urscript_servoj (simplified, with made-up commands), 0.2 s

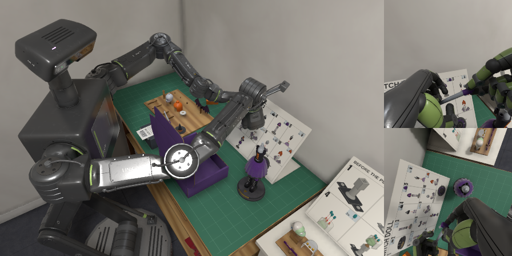R joints 88 -6 -56 45 70 -89 124, 615 124 355, 1 85 -53, 30 -51 -81, 0, tips 15 43 122, 16 62 126, 7 44 63, -10 42 56, -22 41 51. L joints 104 50 -111 111 26 -53 131, 610 169 313, 51 -45 -73, -83 -49 -28, 11, tips 18 -29 106, 18 -65 108, 6 -43 74, -10 -39 63, -22 -39 58. Torso joints 461. Base. Camera 387 -599 954, 0 74 -68, 100 -1 -1
right: servoj([1.5377, -0.0990, -0.9709, 0.7795, 1.2264, -1.5453, 2.1639])
right: rq_move(255)
right: set_thumb([0.015, 0.043, 0.122])
right: set_index([0.016, 0.062, 0.126])
right: set_middle([0.007, 0.044, 0.063])
right: set_ring([-0.010, 0.042, 0.056])
right: set_little([-0.022, 0.041, 0.051])
left: servoj([1.8140, 0.8721, -1.9453, 1.9446, 0.4476, -0.9289, 2.2936])
left: rq_move(227)
left: set_thumb([0.018, -0.029, 0.106])
left: set_index([0.018, -0.065, 0.108])
left: set_middle([0.006, -0.043, 0.074])
left: set_ring([-0.010, -0.039, 0.063])
left: set_little([-0.022, -0.039, 0.058])
set_torso([0.461])
set_base([0.000, 0.000, 0.0000])

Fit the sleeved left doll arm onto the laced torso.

right: servoj([1.5374, -0.0985, -0.9710, 0.7819, 1.2263, -1.5457, 2.1657])
right: rq_move(254)
right: set_thumb([0.022, 0.079, 0.098])
right: set_index([0.028, 0.010, 0.089])
right: set_middle([0.007, 0.045, 0.063])
right: set_ring([-0.011, 0.042, 0.056])
right: set_little([-0.021, 0.042, 0.051])
left: servoj([1.8467, 0.9122, -1.9394, 1.9860, 0.4823, -0.9377, 2.2623])
left: set_index([0.017, -0.066, 0.108])
left: set_middle([0.006, -0.044, 0.074])
left: set_ring([-0.010, -0.039, 0.064])
left: set_little([-0.021, -0.039, 0.060])
set_base([0.000, 0.000, -0.0002])
